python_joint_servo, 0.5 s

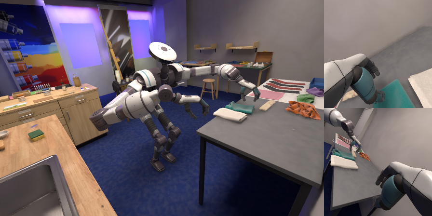R joints 91 68 -40 123 89 -51 -2, 688 -199 987, 26 29 -92, 59 71 39, 40, tips 21 28 153, 30 88 154, 6 88 154. L joints 120 76 -80 119 51 -67 60, 751 397 916, 19 3 -98, -97 -16 -19, 55, tips 21 -20 153, 29 -96 155, 6 -96 155. Torso joints 279. Base. Camera 1176 -867 1407, -72 57 -41, 65 76 -8
right.servo_j([1.588, 1.186, -0.703, 2.140, 1.554, -0.883, -0.028])
right.gripper.move(0.040)
right.move_thumb(0.021, 0.028, 0.153)
right.move_index(0.030, 0.088, 0.154)
right.move_middle(0.006, 0.088, 0.154)
left.servo_j([2.098, 1.329, -1.395, 2.084, 0.885, -1.161, 1.046])
left.gripper.move(0.055)
left.move_thumb(0.021, -0.020, 0.153)
left.move_index(0.029, -0.096, 0.155)
left.move_middle(0.006, -0.096, 0.155)
torso.move(0.279)
base.move(0.000, 0.000, 0.000)

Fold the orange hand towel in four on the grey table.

right.servo_j([1.583, 1.187, -0.705, 2.140, 1.551, -0.880, -0.029])
right.move_thumb(0.022, 0.028, 0.153)
left.servo_j([2.096, 1.344, -1.398, 1.930, 0.803, -1.076, 1.046])
left.move_thumb(0.022, -0.020, 0.153)
torso.move(0.281)
